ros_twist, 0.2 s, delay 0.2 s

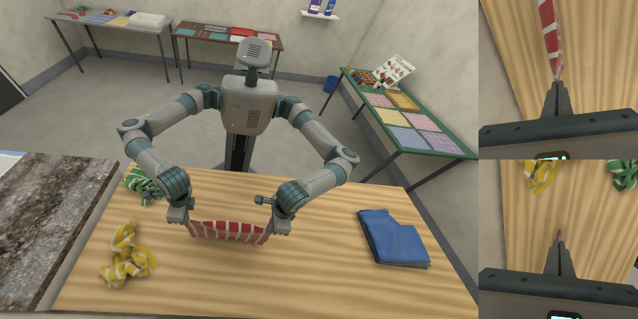R 703 -203 1058, 4 0 -100, -100 0 -4, 3. L 703 130 1056, 4 0 -100, -100 1 -4, 2. Base. Camera 941 -53 1752, -63 4 -77, -6 99 11

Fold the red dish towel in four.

right_twist: {linear: {x: 0.108, y: -0.001, z: -0.007}, angular: {x: -0.02, y: -0.17, z: 0.01}}
right_gripper: {position: 0.000}
left_twist: {linear: {x: 0.113, y: 0.002, z: -0.003}, angular: {x: -0.03, y: -0.18, z: 0.00}}
left_gripper: {position: 0.001}
cmd_vel: {linear: {x: 0.000, y: 0.000}, angular: {z: 0.00}}
